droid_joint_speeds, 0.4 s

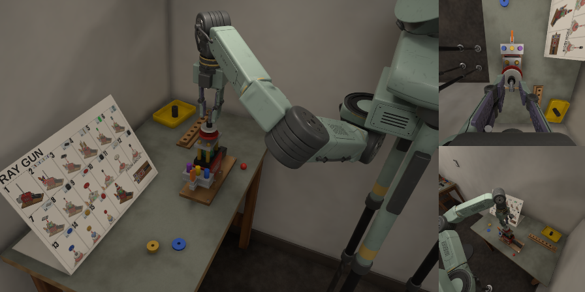R joints -76 113 67 106 61 104 46, 625 116 1044, 0 0 -100, 100 8 0, 27. Torso joints 614. Base. Camera 244 870 1571, 33 -72 -61, -89 -45 6

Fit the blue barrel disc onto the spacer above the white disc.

[-0.15, 0.01, -0.13, -0.20, -0.01, 0.20, 0.26, 0.72, 0.000, 0.000, 0.000, 0.000]
